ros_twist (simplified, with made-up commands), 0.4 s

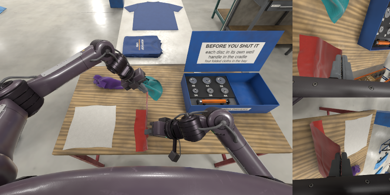R 318 -8 202, 19 63 -75, -9 78 62, 2. L 537 7 203, 0 -54 -84, 13 -84 53, 1. Base. Head 0 56. Camera 127 0 749, 55 0 -83, 0 -100 0

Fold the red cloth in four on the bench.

right_twist: {linear: {x: 0.002, y: -0.071, z: -0.072}, angular: {x: -0.23, y: 0.12, z: 0.04}}
right_gripper: {position: 0.004}
left_twist: {linear: {x: 0.002, y: -0.076, z: -0.073}, angular: {x: 0.20, y: -0.01, z: -0.03}}
left_gripper: {position: 0.000}
cmd_vel: {linear: {x: 0.000, y: 0.000}, angular: {z: 0.000}}
head: {pan: 0.00, tilt: 0.00}
